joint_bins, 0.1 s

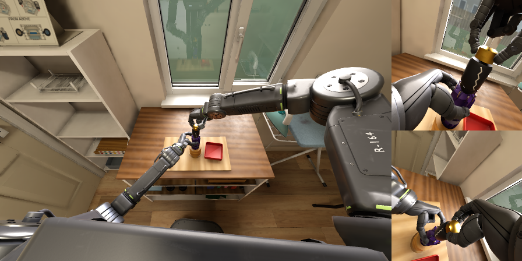R joints 98 17 -122 91 73 -29 38, 536 38 268, -1 -2 -100, 63 77 -2, 22, tips 14 21 104, 20 56 105, 5 57 105, -8 34 50, -18 34 45. L joints 6 19 -34 95 -8 -27 100, 537 46 162, 41 -76 -50, -88 -47 0, 41, tips 13 -10 104, 20 -63 105, 6 -63 105, -8 -36 47, -18 -35 43. Torso joints 878. Base. Head 5 52. Camera 129 6 761, 61 5 -79, 8 -100 0

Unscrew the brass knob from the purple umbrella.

113 131 149 116 151 109 70 24 128 128 128 128 128 128 128 128 128 128 128 128 128 128 127 128 128 128 128 127 128 128 82 128 128 128 128 128 128 128 128 128 128 128 128 128 128 128 128 128 128 128 128 128
